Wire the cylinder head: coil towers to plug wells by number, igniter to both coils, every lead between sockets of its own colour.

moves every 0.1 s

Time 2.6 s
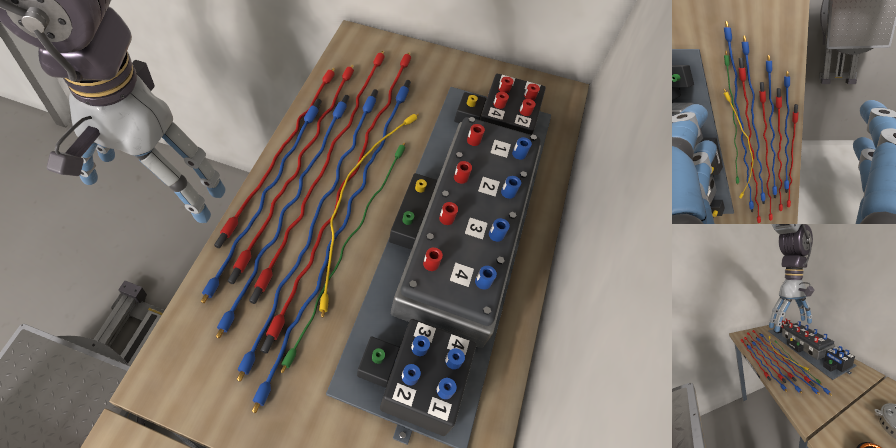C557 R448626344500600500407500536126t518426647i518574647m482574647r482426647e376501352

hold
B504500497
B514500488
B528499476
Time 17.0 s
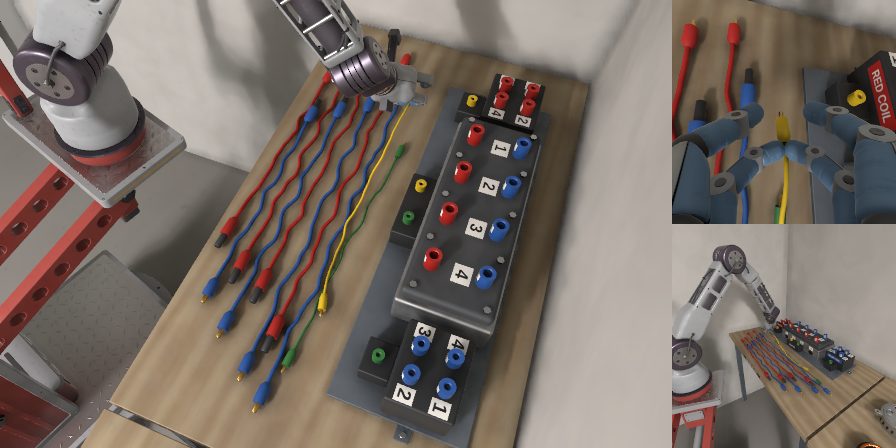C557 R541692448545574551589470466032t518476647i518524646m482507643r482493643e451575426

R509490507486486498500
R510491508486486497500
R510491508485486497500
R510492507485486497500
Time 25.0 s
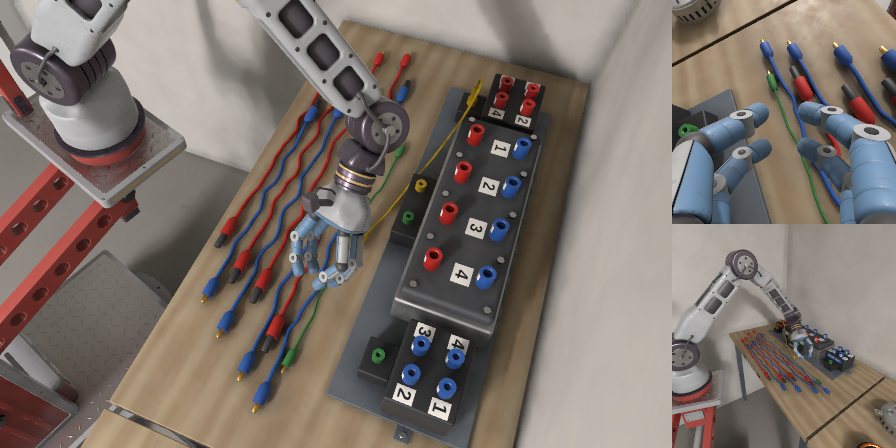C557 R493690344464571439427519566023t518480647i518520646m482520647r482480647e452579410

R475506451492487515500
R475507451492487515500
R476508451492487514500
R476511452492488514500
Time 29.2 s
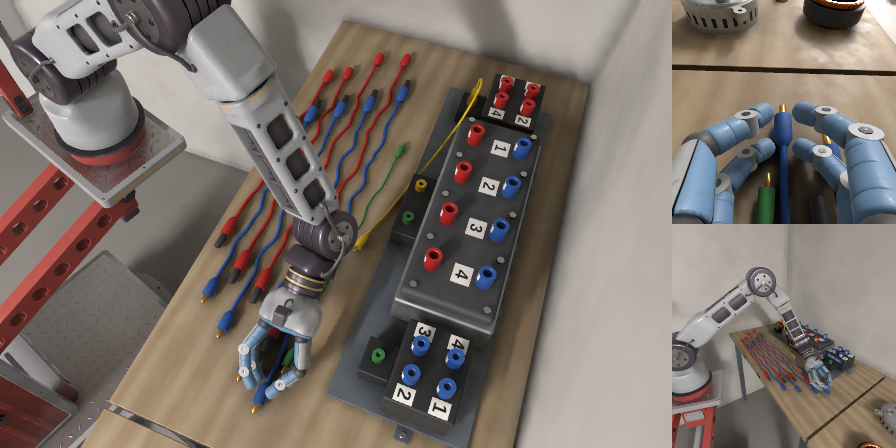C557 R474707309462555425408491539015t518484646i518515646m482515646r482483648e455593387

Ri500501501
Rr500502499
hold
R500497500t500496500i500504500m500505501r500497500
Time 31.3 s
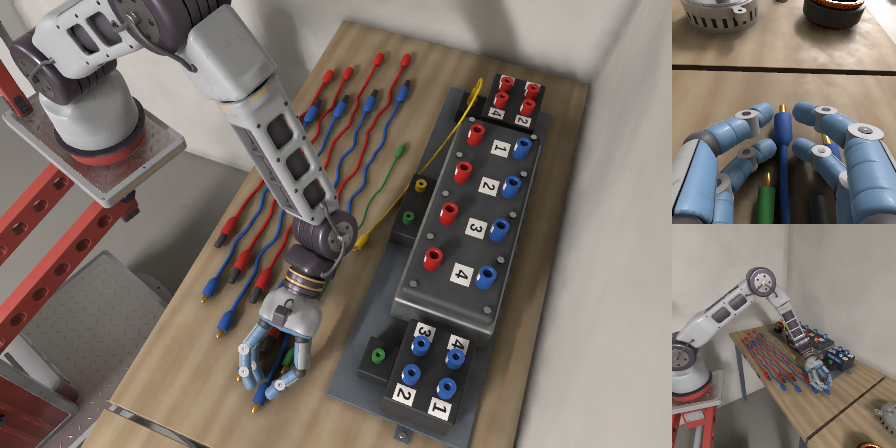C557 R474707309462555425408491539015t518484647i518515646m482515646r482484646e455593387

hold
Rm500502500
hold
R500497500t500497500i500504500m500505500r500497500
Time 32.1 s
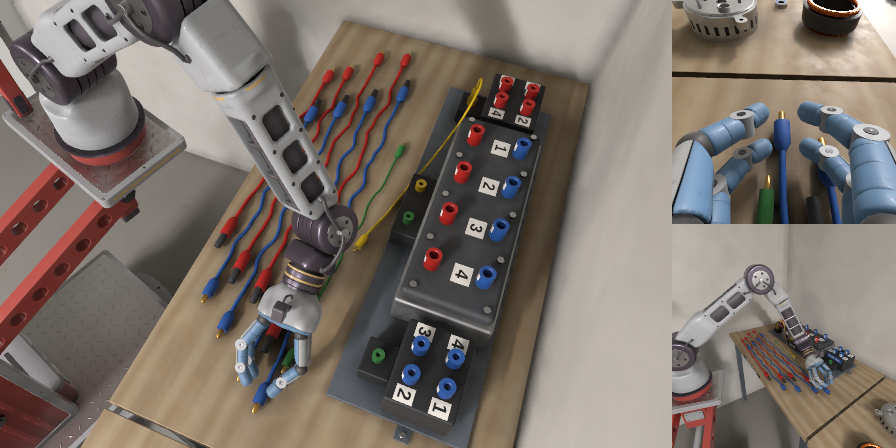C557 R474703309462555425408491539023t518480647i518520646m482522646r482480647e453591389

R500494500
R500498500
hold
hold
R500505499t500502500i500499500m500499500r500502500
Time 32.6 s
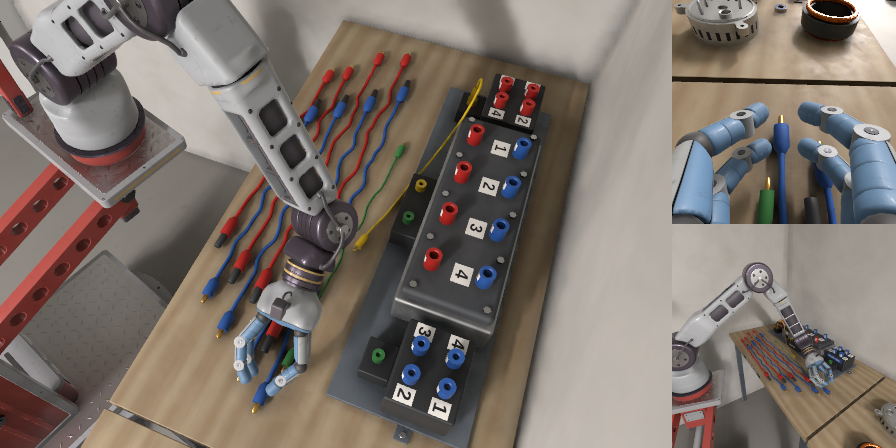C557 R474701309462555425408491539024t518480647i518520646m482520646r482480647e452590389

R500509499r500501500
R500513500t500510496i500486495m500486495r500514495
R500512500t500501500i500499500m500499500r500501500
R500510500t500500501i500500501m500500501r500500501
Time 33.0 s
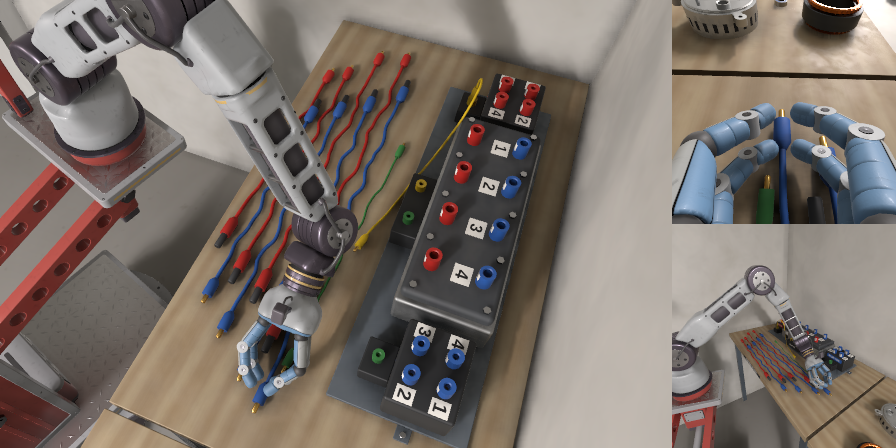C557 R473706309462555425408491539010t518486645i518513644m482513644r482488644e454592388

R500506500t500511496i500485494m500485494r500515494
Rt500500501i500501501m500501501r500499501
Rt500497501
Rm500507503r500493503
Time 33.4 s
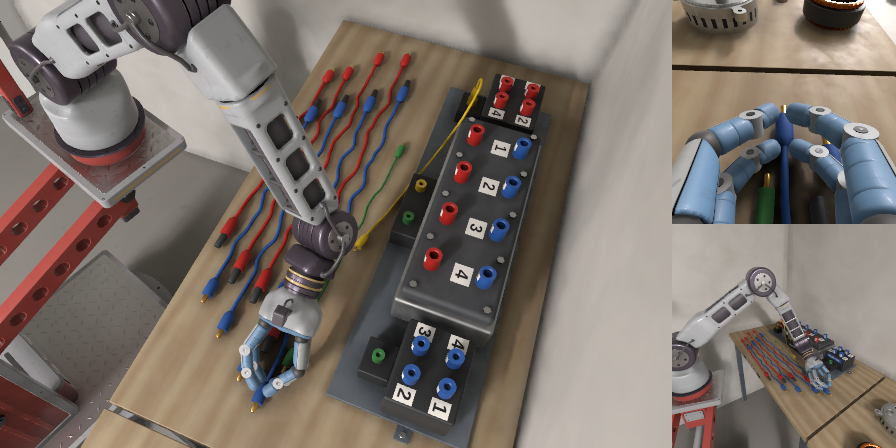C557 R474707309462555425408491539009t518487646i518512645m482513645r482487646e455593387

Rm500503501r500496501
Rr500499500
hold
Rt500491500i500509500r500519492
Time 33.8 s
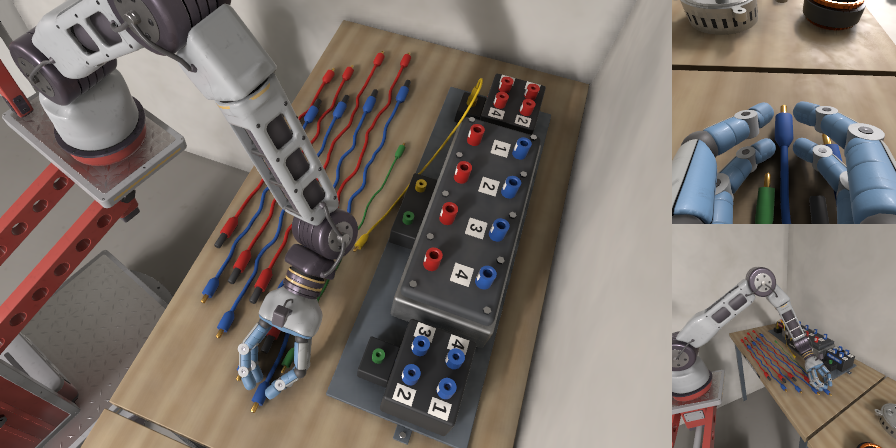C557 R474707309462555425408491539015t518484646i518516647m482516646r482484647e455593387

Rr500520491
Ri500507500r500519490
Rt500498500m500480491r500518488
Rr500518488
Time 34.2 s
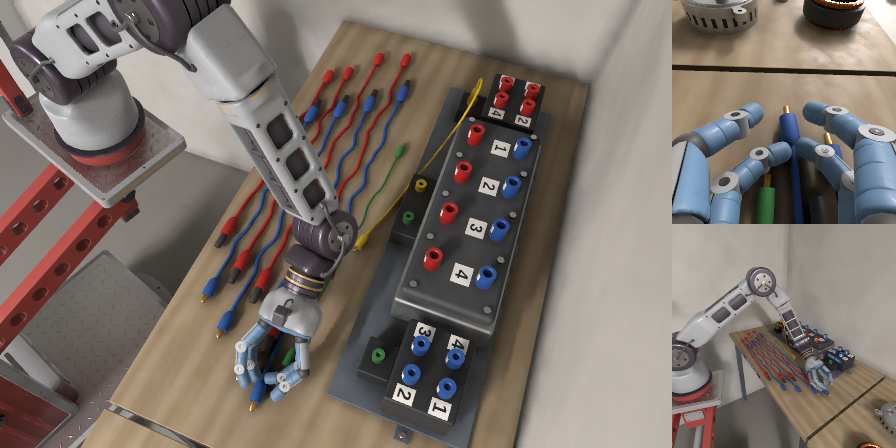C557 R474707309462555425408491539032t518475646i518524647m482517647r482499640e455593387

Rr500517488
hold
hold
hold
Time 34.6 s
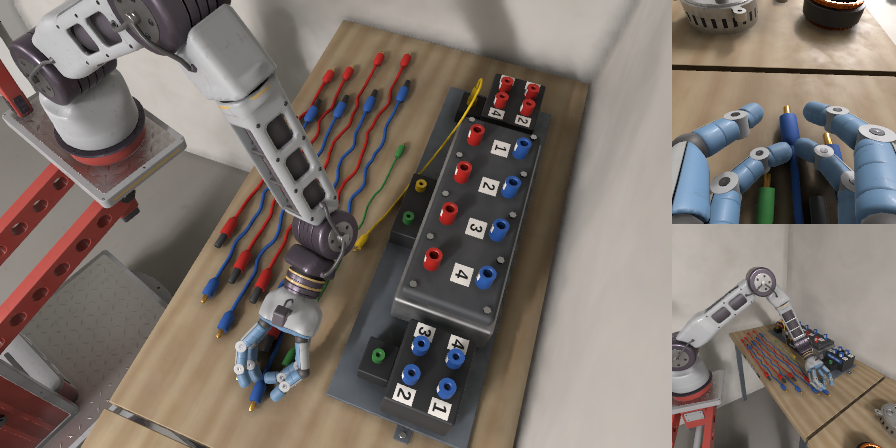C557 R473707309462555425408491539033t518475646i518524647m482517646r482499640e455593387

hold
Rt500502500i500499500m500507500r500473508
Rm500509500r500468508
Rm500510500r500465508
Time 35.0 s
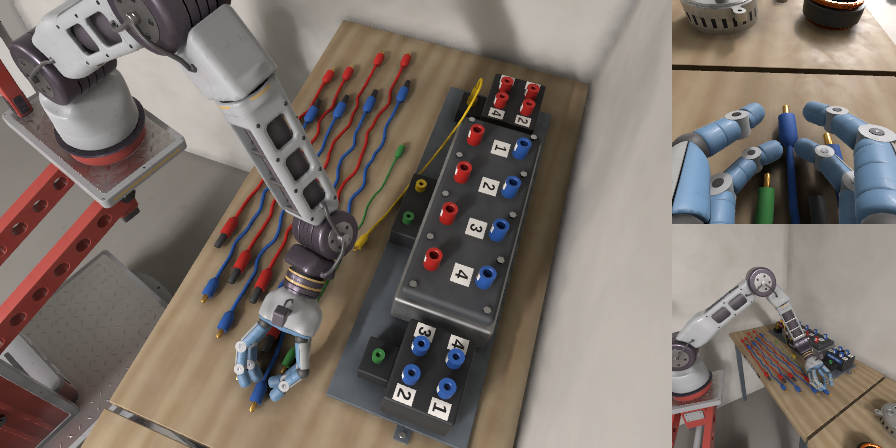C557 R474707309462555425408491539031t518477646i518524647m482519646r482483646e455593387

Ri500499500m500509501r500490502
R500500500m500506501r500504499
R500499500r500508499
R500495500m500502500r500506499
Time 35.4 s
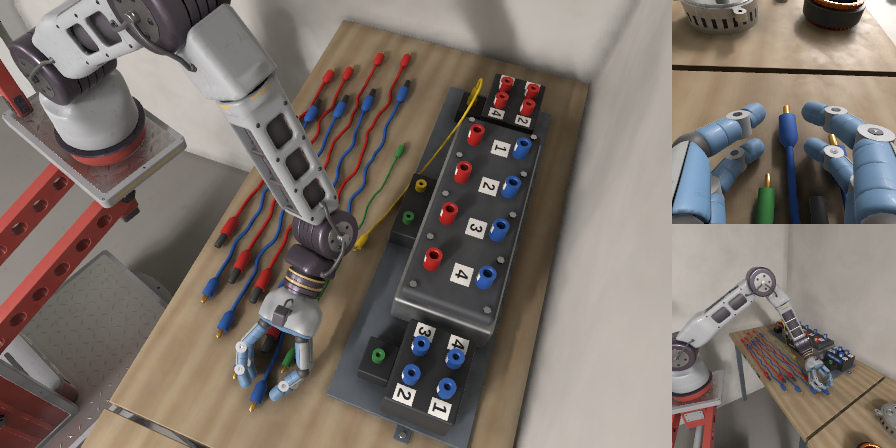C557 R474707309462555425408490539029t518477646i518523647m482527647r482474647e455593387

R500490500
R500484500m500497500
R500477500500501500500m500496500
R499481500
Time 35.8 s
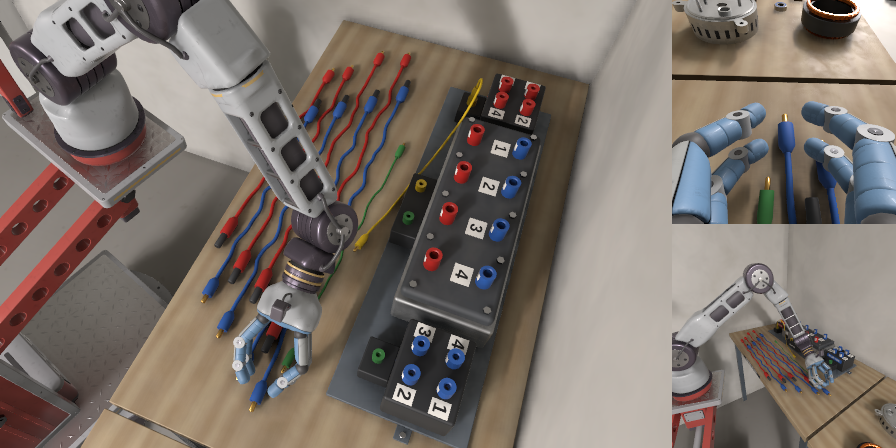C557 R473701309462555425409491539029t518477646i518523647m482525647r482477647e452589389

R499493501
R499504501500501501500m500499500
R500504500
hold
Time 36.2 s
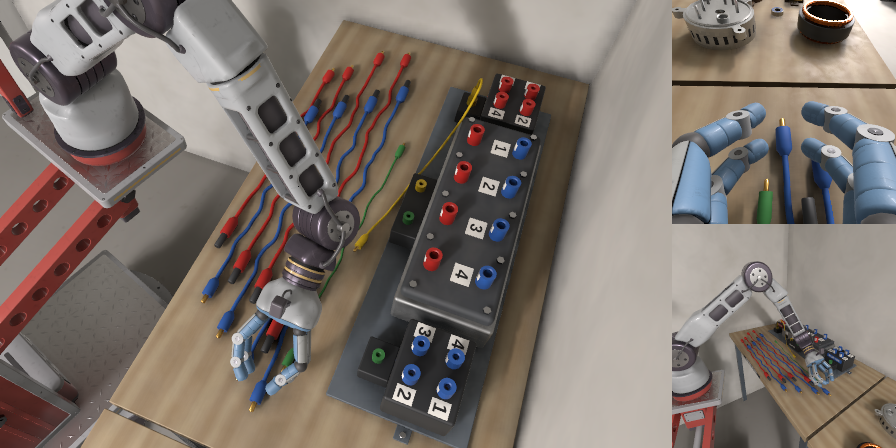C557 R473700309461554426409490541029t518477646i518523647m482523647r482477647e452589389

hold
R498506501500498500500t500501500i500498500m500498500r500502500
R496512502500496500500t500505500i500495500m500495500r500505500
R497517502500496500500r500505500
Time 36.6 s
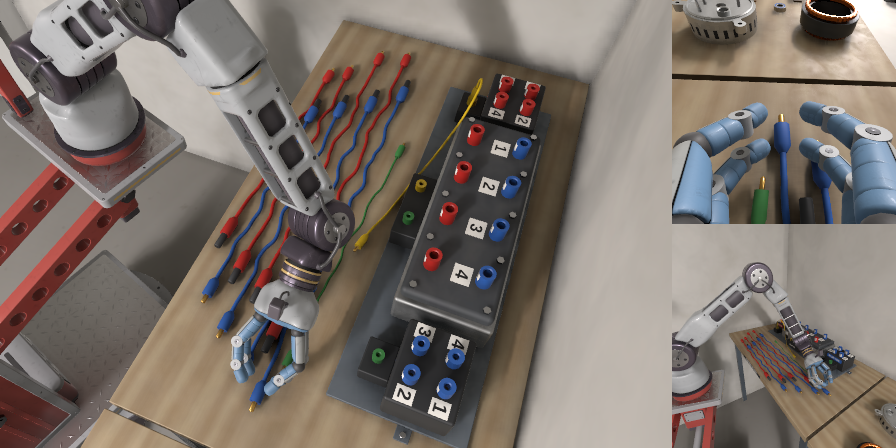C557 R472703310463554425408490538024t518480646i518520647m482521647r482480647e452590389

R499516500500497500500t500505500i500495500m500495500r500505500
R500512500t500504499i500494498m500494498r500506498
R500507500t500515494i500478491m500478491r500522491
Rt500501500i500499500m500499500r500501500
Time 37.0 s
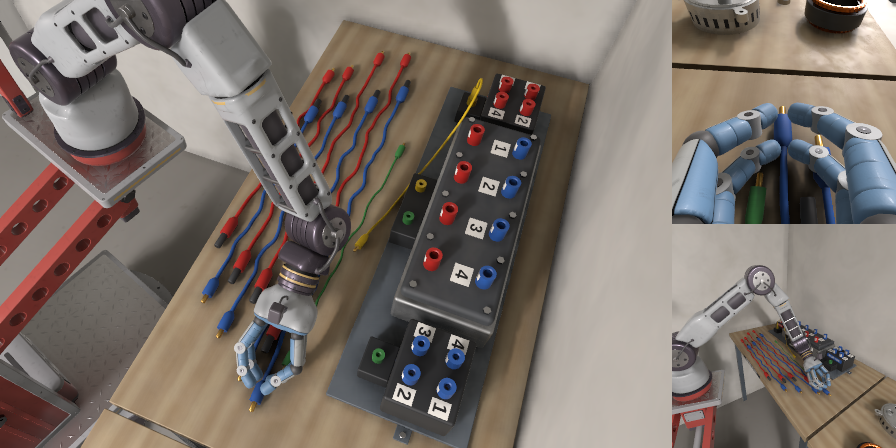C557 R472707310464554424407490536000t518491643i518507642m482509643r482491643e454592388

R500503500t500508497i500489496m500490496r500511496
Rt500493503i500510504m500508504r500492503
Rm500510504r500491503
Rm500511505r500490504
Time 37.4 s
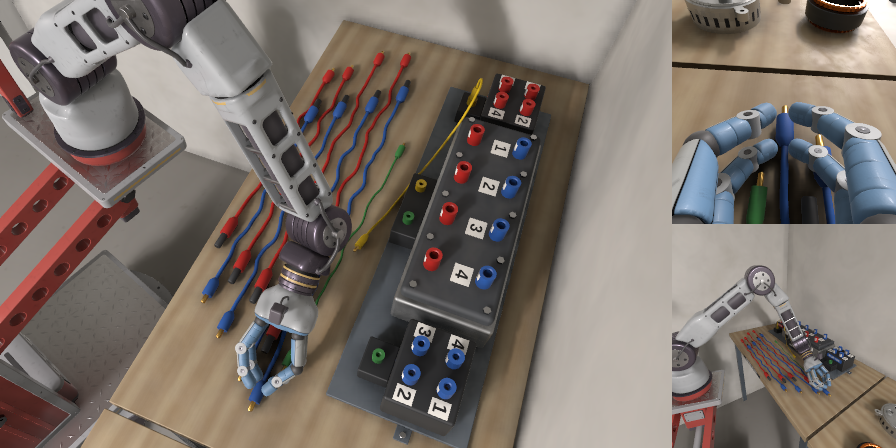C557 R473706310464555424407489536012t518485646i518514646m482513646r482484646e454592388

Rm500510503r500497501
R499503500499500499500m500508502r500501500
hold
hold
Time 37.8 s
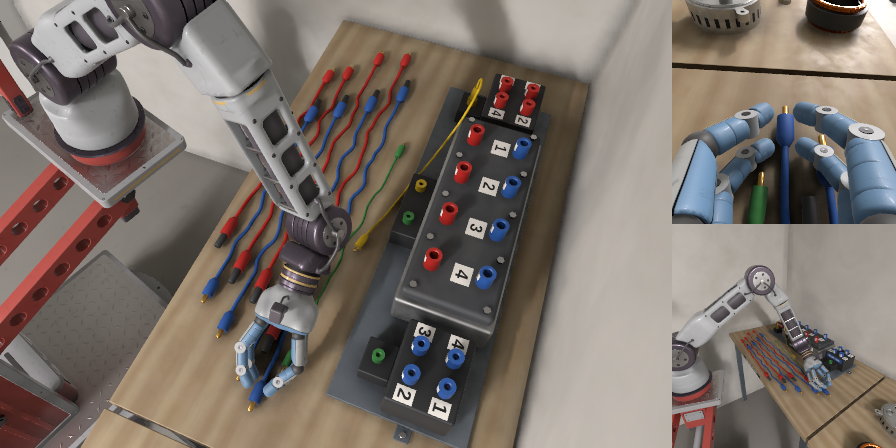C557 R473706310465554424407490536015t518484646i518516646m482518648r482483647e454592388

R498497500
R498492500m500503500
R499487500
R500486500m500497499
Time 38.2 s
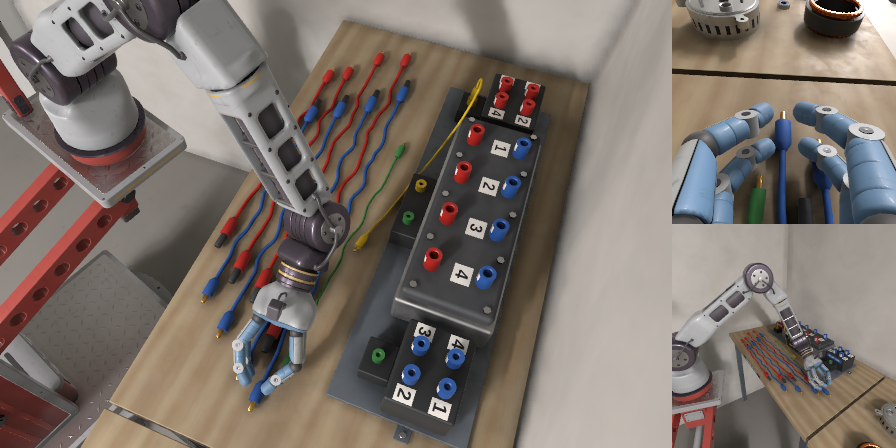C557 R472703310465554424407490536015t518484646i518516646m482521648r482483647e452590389

R500490500m500496499
R500496500m500496499
hold
hold
R500505500500501500500
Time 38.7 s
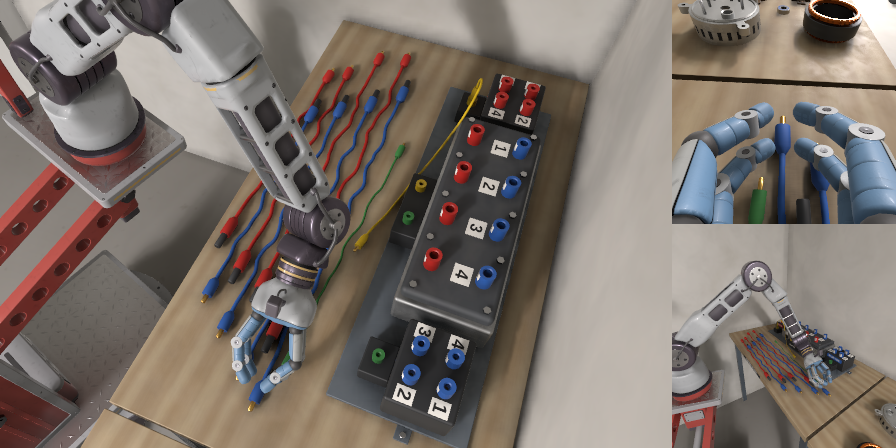C557 R472701310465554424407491536015t518484646i518516646m482517647r482483647e451588389

R500510500500503500500
R500513500
R500512500500502500500
R499510500
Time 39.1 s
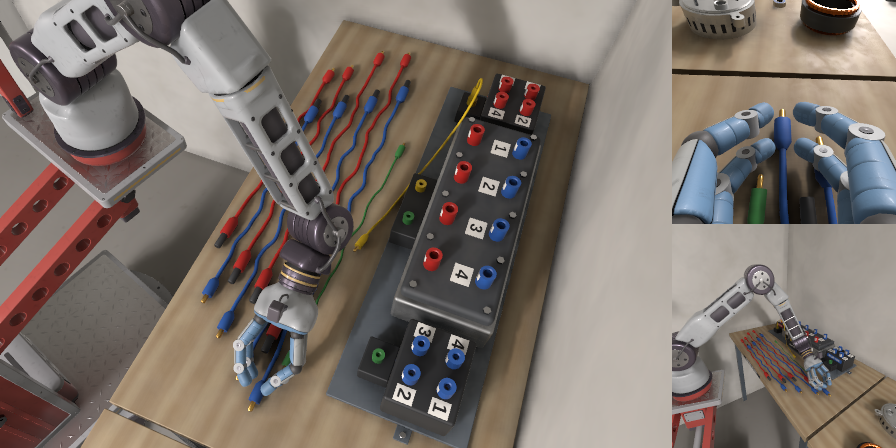C557 R472705310463554425408491539015t518484646i518516646m482517647r482483647e454592388

R500507500
hold
hold
hold
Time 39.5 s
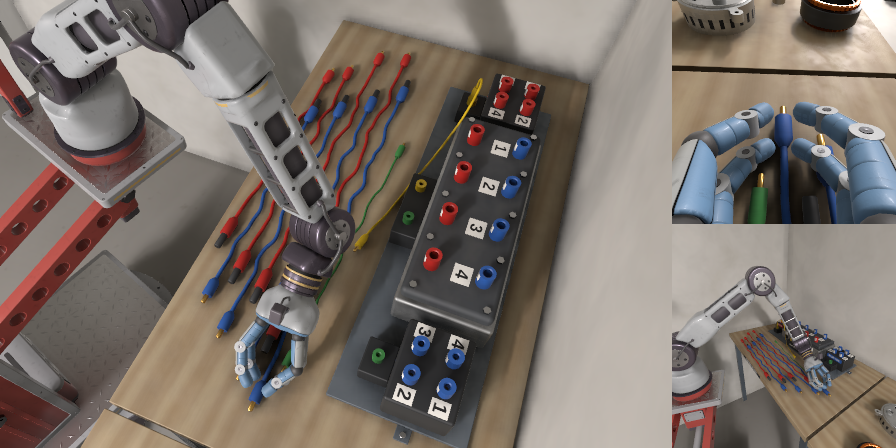C557 R472706310462554425409490539015t518484646i518516646m482514646r482483647e454593388

R499497500t500496500i500504500m500507501r500497499
R499491500m500508501
R499486500m500508501r500497500
R499486500m500502500
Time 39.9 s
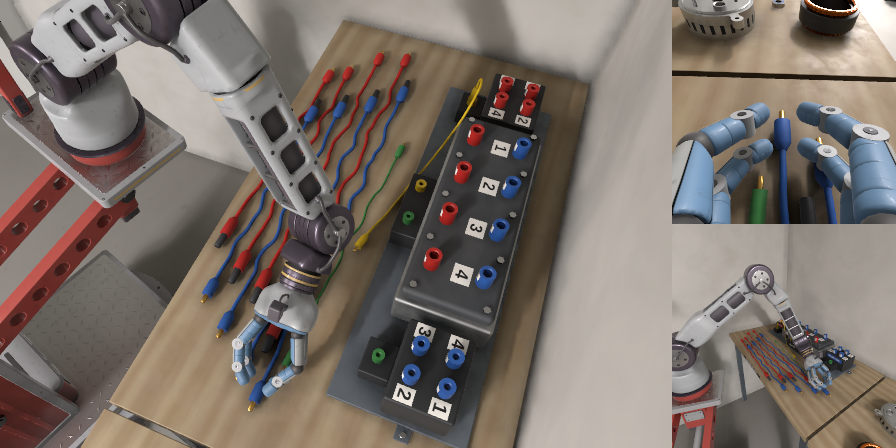C557 R472703310462554425409490539022t518480647i518519646m482521647r482481646e453590388

R500491500m500499500
R500496500
hold
hold
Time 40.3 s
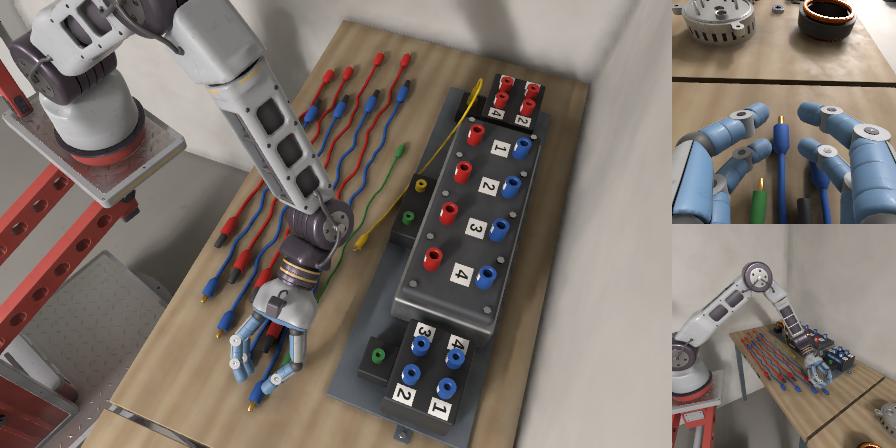C557 R472701310462554425409490539023t518480646i518520646m482520647r482480647e452589389

R500505500t500503500i500497500m500496500r500504500
R500510500t500504499i500495499m500494498r500506498
R500513500t500516494i500477491m500476490r500524490
R500512500t500501500i500499500m500499500r500501500
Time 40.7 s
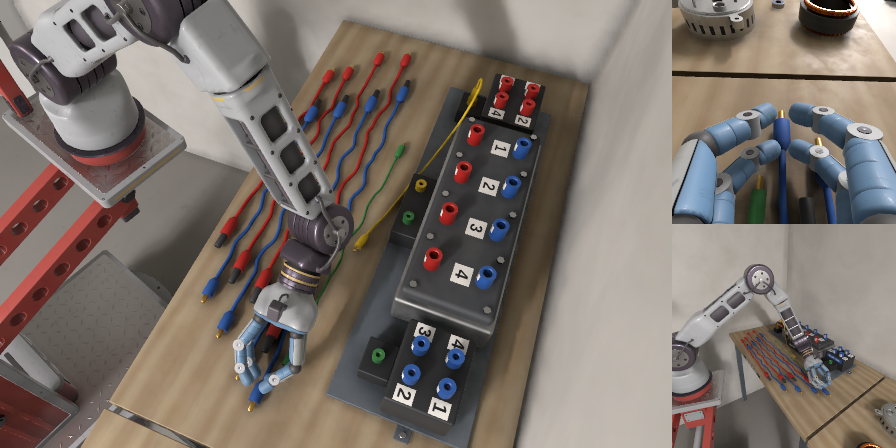C557 R472705310462554425409490539001t518490643i518507642m482507642r482493642e453591388

R500510500t500505499i500492498m500492498r500508498
R500507500t500493503i500510504m500509504r500490504
Rt500496502r500489505
Rr500487505
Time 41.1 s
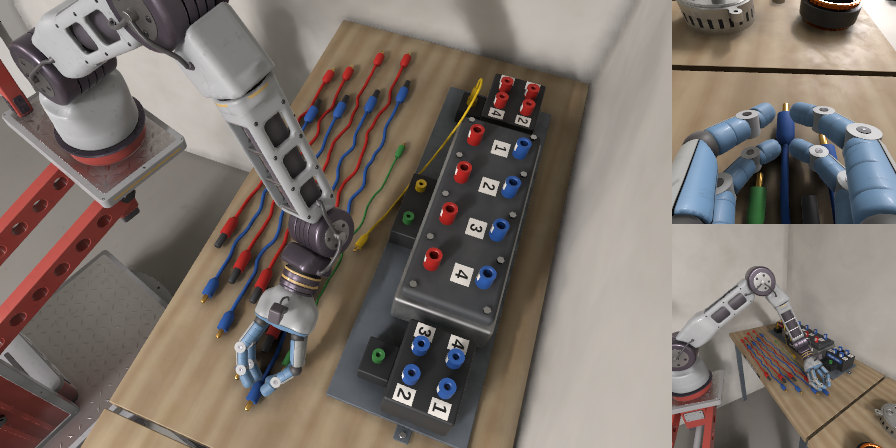C557 R472707310462554425408490539013t518485646i518514646m482512646r482486646e454593387

Rm500505501r500491503
Ri500501501m500505502r500499500
Rm500505502r500502499
Rm500505502
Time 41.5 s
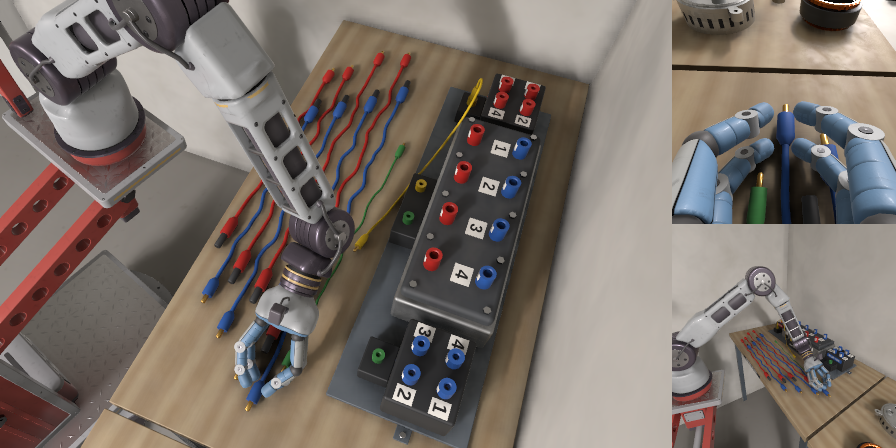C557 R472707310462554425409490539016t518484647i518516647m482514646r482483647e454593387

R499498500t500496500i500503500m500509501r500498499
R499493500i500504500m500510501r500497500
R499488500m500509500
R500485500m500501500
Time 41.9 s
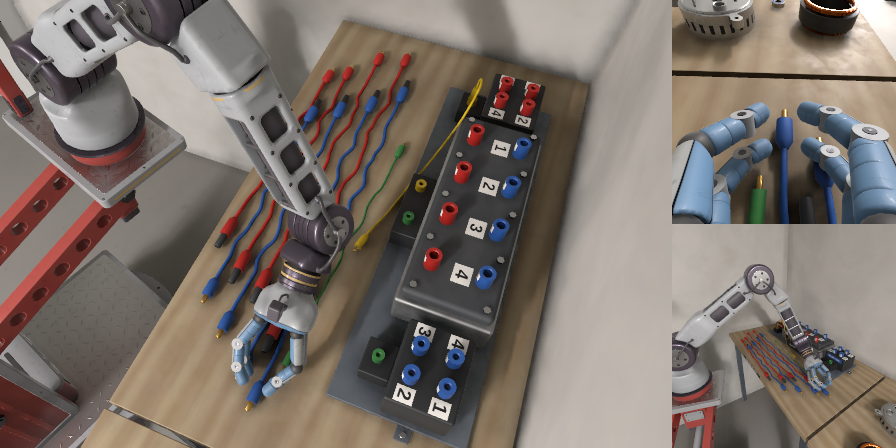C557 R472704310462554425409490539023t518480647i518520647m482524647r482480647e453591388

R500488500m500497499
R500493500
hold
hold
hold
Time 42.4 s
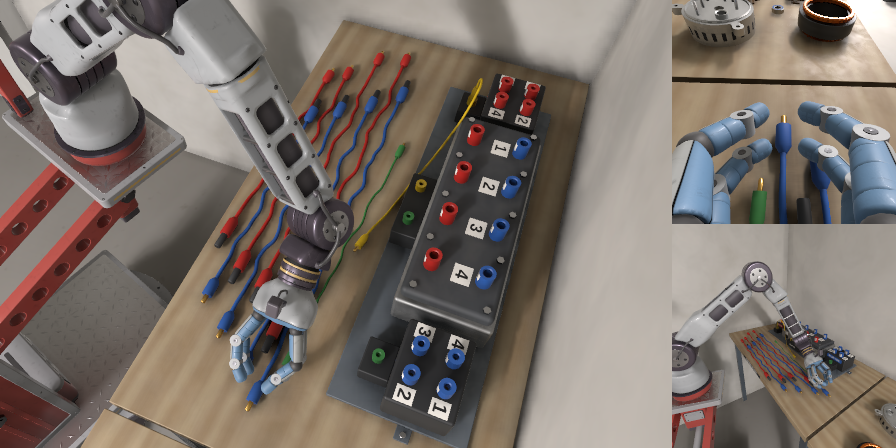C557 R472701310462554425409490539023t518480647i518520647m482521646r482480647e452589389

R498504500499501497500t500504500i500496500m500497500r500504500
R497509500498502494500t500504498i500494498m500495498r500506498
R497513500497503493500t500516493i500476490m500477491r500523490
R498514500497502494500t500501500i500499500m500499500r500501500
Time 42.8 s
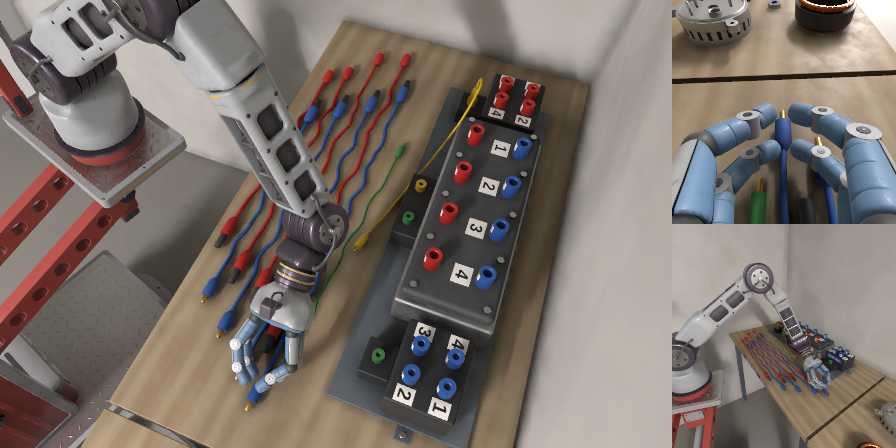C557 R471705310464554424409498542000t518491643i518506642m482508642r482493642e452590388

R499511500498501496500t500503500i500495499m500495499r500505499
R499507500t500493503i500510504m500508504r500490504
Rt500496502m500507504r500491504
R499504500m500510504r500489504
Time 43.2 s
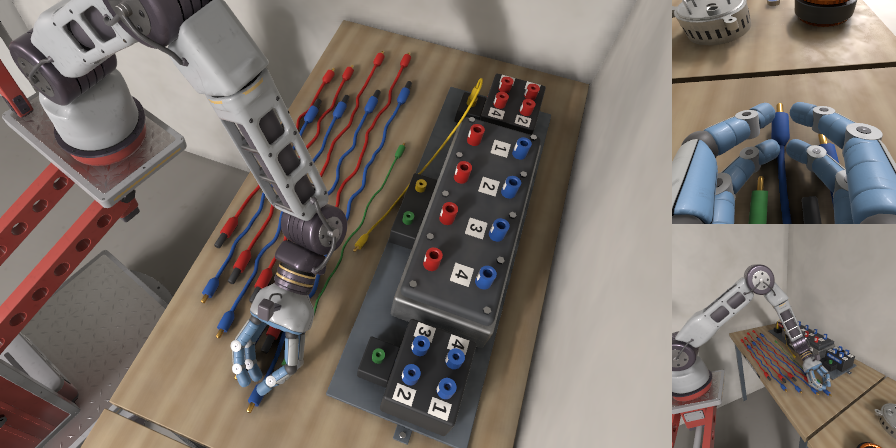C557 R471706310465554424409501542013t518485646i518514646m482510645r482486646e453591388

Ri500503501m500511504r500491504
Rm500511503r500498501
Rm500512503r500502499
R498504500500500500500m500512503
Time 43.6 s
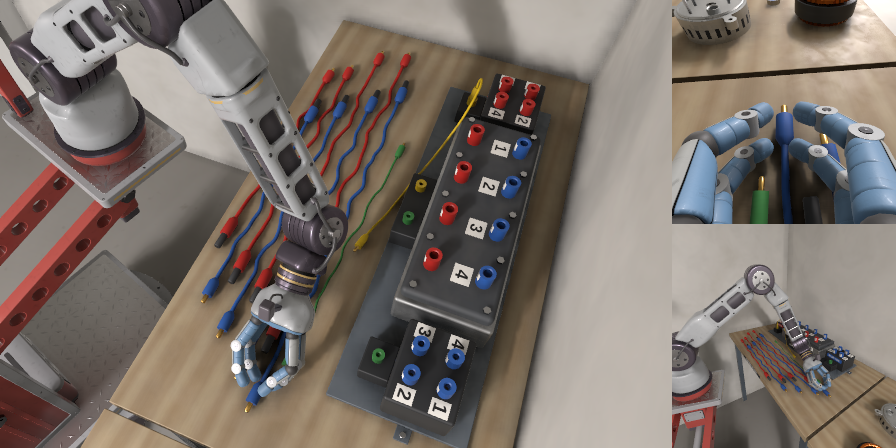C557 R471706310465555424410501543015t518484647i518516646m482512646r482482647e453591388

Rm500513503
Rm500513503
Rm500513503
hold
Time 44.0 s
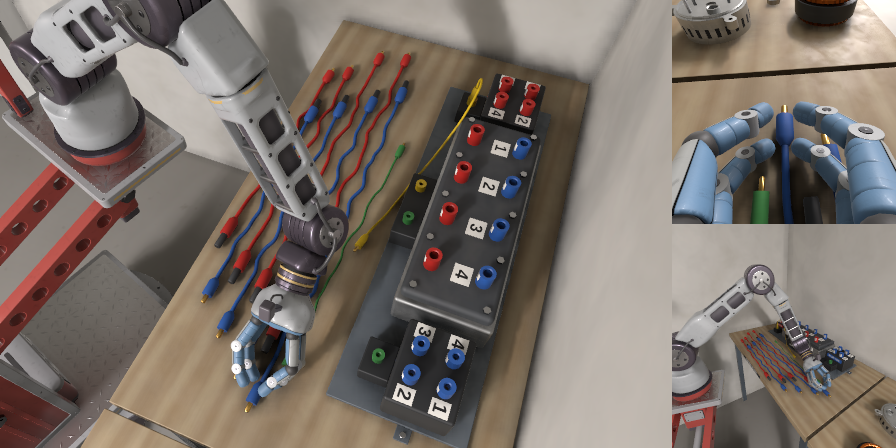C557 R471706310465555424410500543015t518484647i518516646m482514647r482483646e453591388

R497504500
R497502500m500513502
R496501499
hold
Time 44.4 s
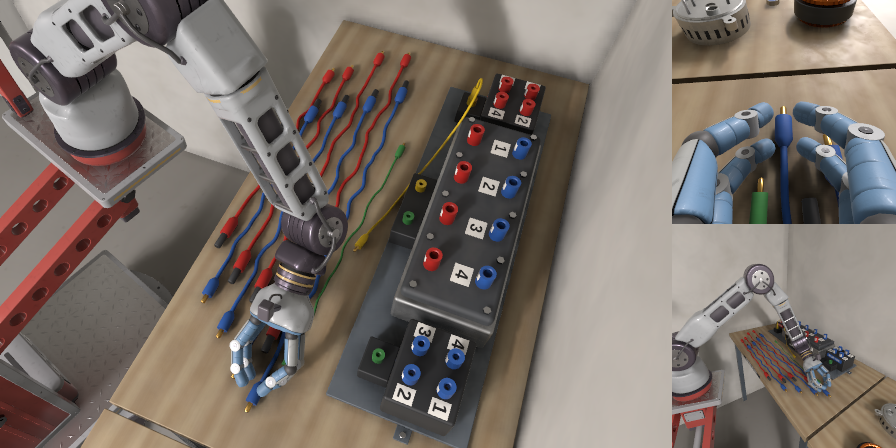C557 R471706310464555424410500543015t518484647i518516646m482520647r482483646e453591388

hold
Rm500505501
Rm500504501
Rm500502501
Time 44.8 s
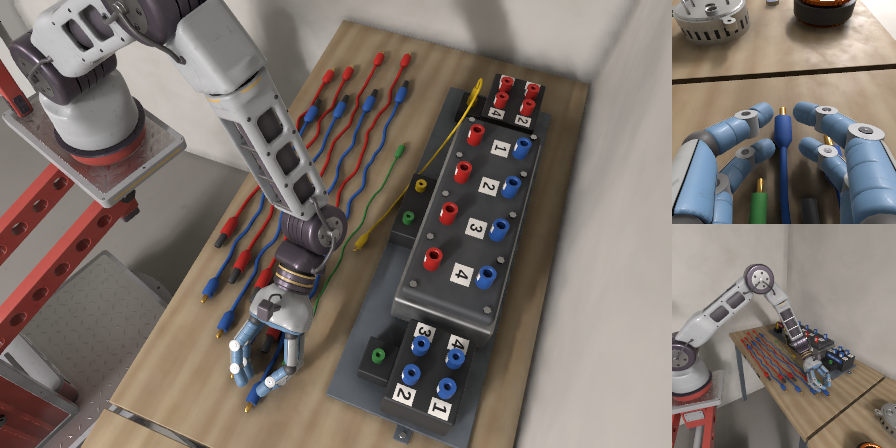C557 R471706310464555424410500543015t518484647i518516646m482521648r482483646e452591388

R498503499m500501501
R498501499m500501501
R499499498m500501501
Rm500501500
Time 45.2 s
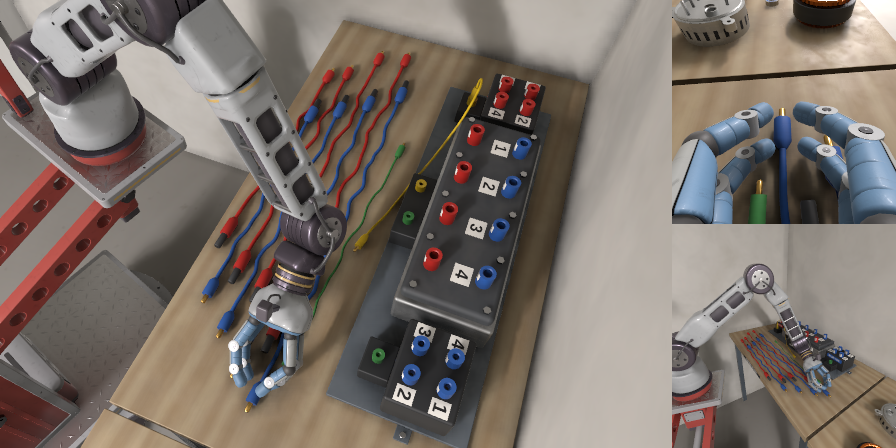C557 R471705309464555424410500543015t518484647i518516646m482521648r482483646e452591388

R500499498m500499500
Rm500496499
R500499500m500496499
hold
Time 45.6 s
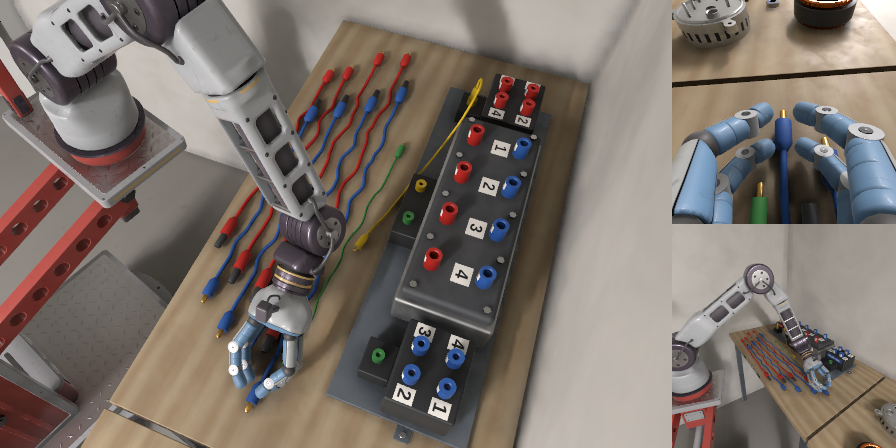C557 R471705309465555424410501543015t518484647i518516646m482517647r482483646e452590387

hold
hold
Rt500492500i500509500m500490498r500512498
Rm500480491r500520491
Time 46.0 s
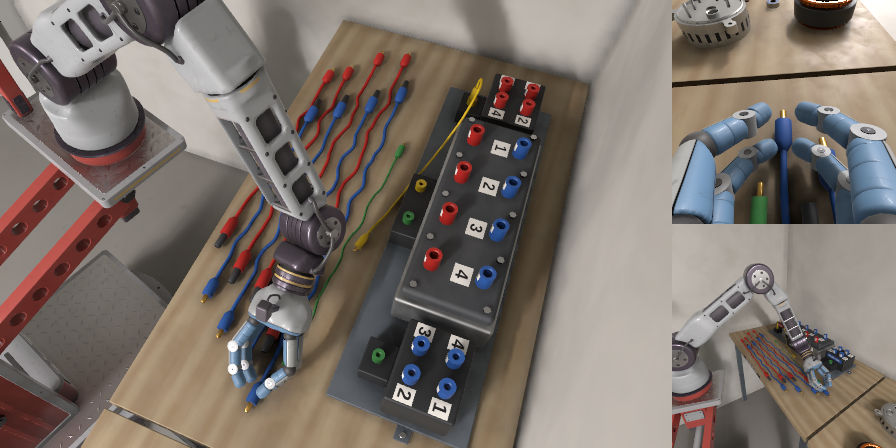C557 R471705309465555424410501543023t518480647i518520646m482512646r482489646e452590388

Rm500480491r500520491
Rm500481489r500519489
Rm500481489r500518489
Rr500518489
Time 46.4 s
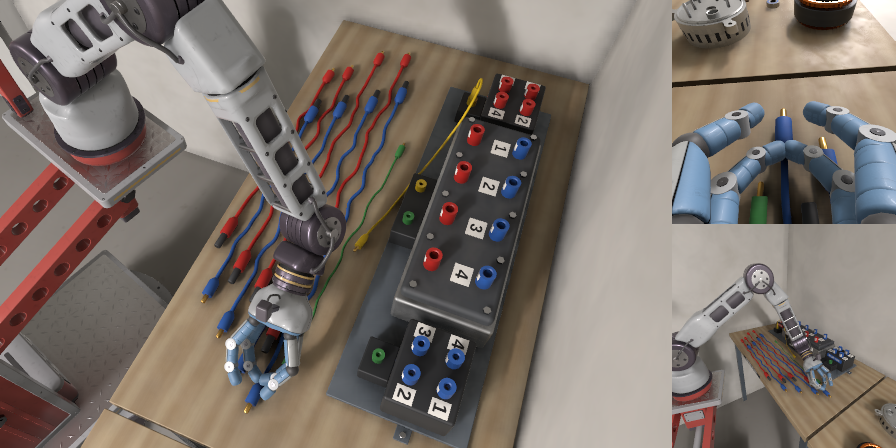C557 R471705309465555424410501543032t518476647i518525646m482506643r482495642e452590388

Rr500518489
Rr500518489
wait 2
Rt500501500i500498501m500518504r500481505
Ri500498501
Ri500499500r500482504
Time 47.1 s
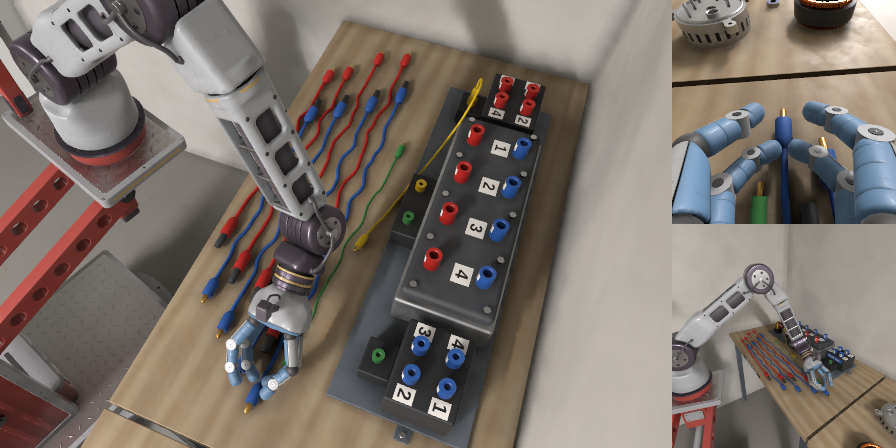C557 R471705309465555424410501543031t518477647i518524647m482515646r482485645e452590388

hold
Rm500504500
Rm500503500r500499500
R500500500m500502500r500501500
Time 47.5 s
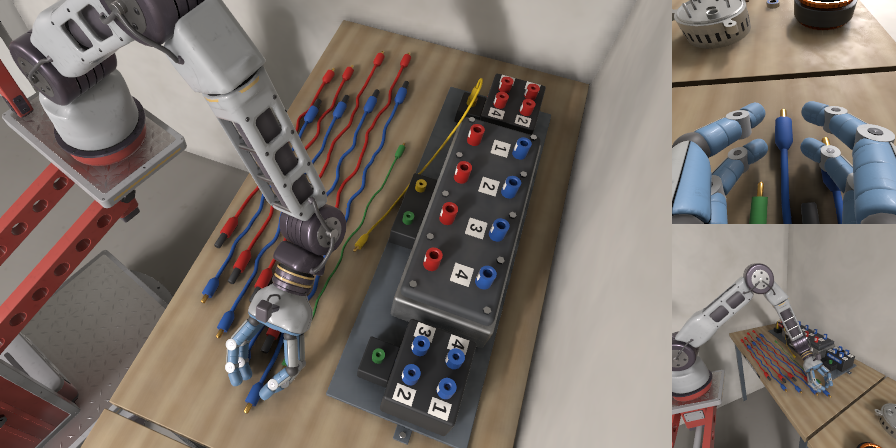C557 R471705309465555424409501543030t518477647i518523647m482523647r482476647e452590388

R500498500m500501500r500501500
R500495500
R500490500
R500485500m500499500
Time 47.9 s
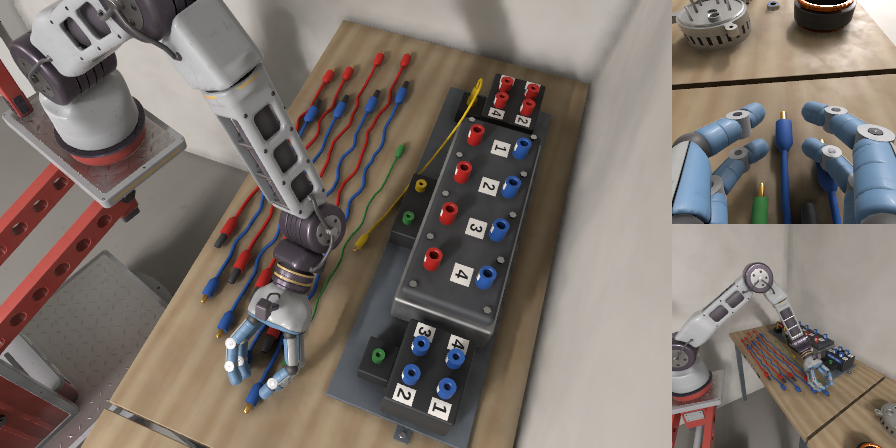C557 R471703309465555424409501543030t518477647i518523647m482524647r482477646e451589388

R500480501
R500486501500501500500
R500500501
R500509500
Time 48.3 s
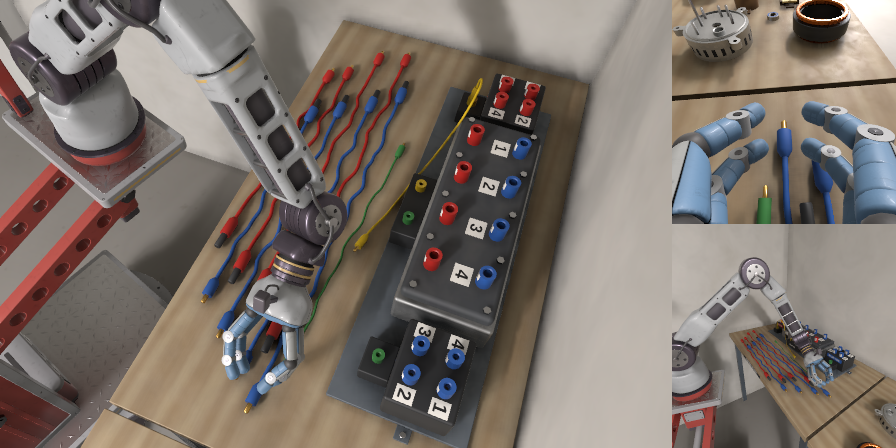C557 R471698309464555424410501543030t518477647i518523647m482523647r482477646e449586390

R500507500
hold
hold
hold
R499506500t500504500i500496500m500497500r500503500
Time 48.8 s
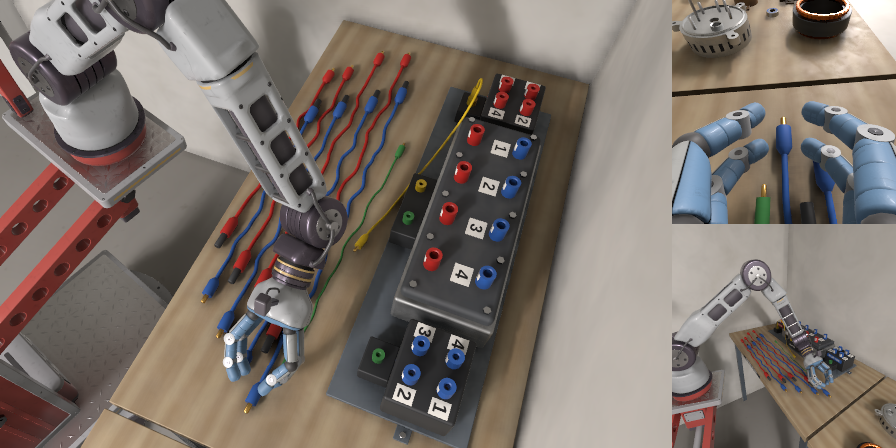C557 R471700309464555424410501543030t518477647i518523647m482523647r482477646e450587389

R499512500t500506500i500495500m500495500r500505500
R499516500500499500500t500506500i500495500m500495500
R500515500i500495500m500495500r500505500
R500512500t500509497i500487496m500488496r500512496
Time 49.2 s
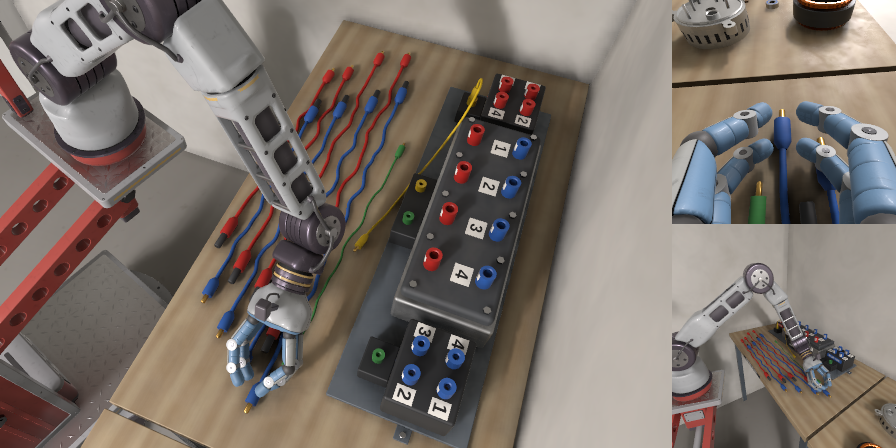C557 R470705309465554424409501542018t518483647i518518647m482517646r482482646e452590388

R500508500t500519491i500474488m500476488r500526488
R499508500t500499501i500501501m500503502r500499501
Rt500492503m500512505
Rm500514506r500491504
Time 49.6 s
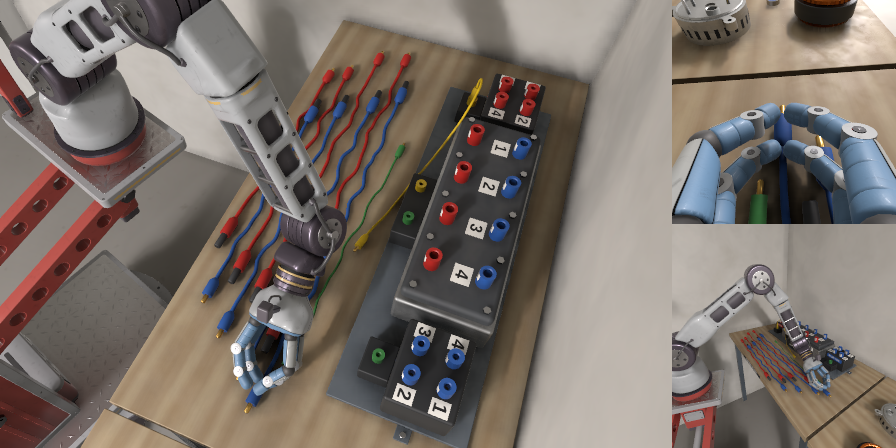C557 R471706309465555424409500542007t518487646i518511645m482507643r482488645e453591387

Rm500515505r500495502
Ri500502500m500515505r500499500
Rm500516504
Rm500517504
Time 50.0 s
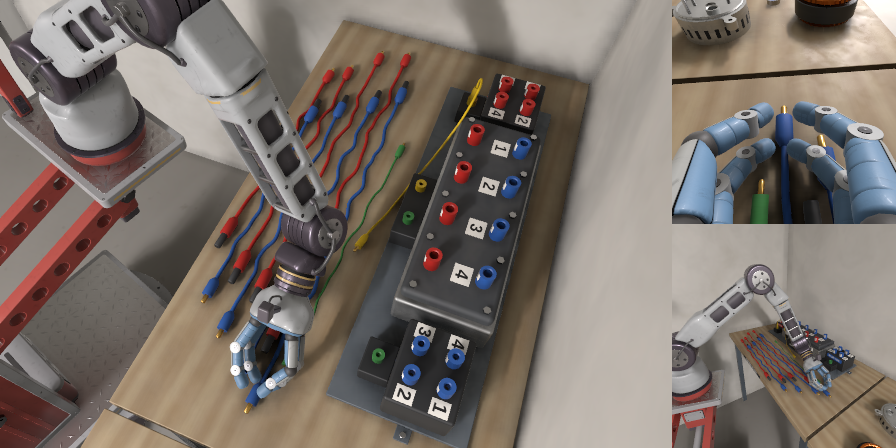C557 R471706309465555424409500543015t518484646i518516647m482510645r482484647e453591387

Rm500518504
Rm500518504
Rm500518504
Rm500518503
